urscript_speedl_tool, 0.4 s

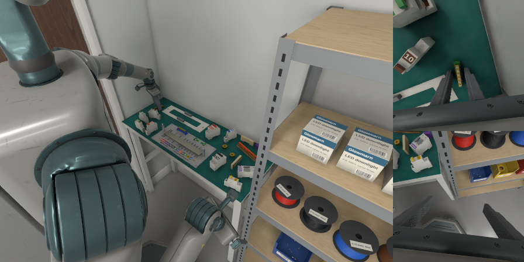R 82 751 367, 35 88 33, 51 12 -85, 128. L -300 866 1259, 11 99 8, -55 -1 83, 30. Base. Camera 883, -3 66 75, 100 5 0

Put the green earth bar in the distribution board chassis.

speedl(in_tool([0.000, 0.000, 0.000, 0.00, 0.00, 0.00]), a=5) # right
rq_move(0) # right
speedl(in_tool([0.001, 0.000, -0.001, 0.01, 0.00, 0.00]), a=5) # left
rq_move(255) # left
set_base([0.000, 0.000, 0.000])
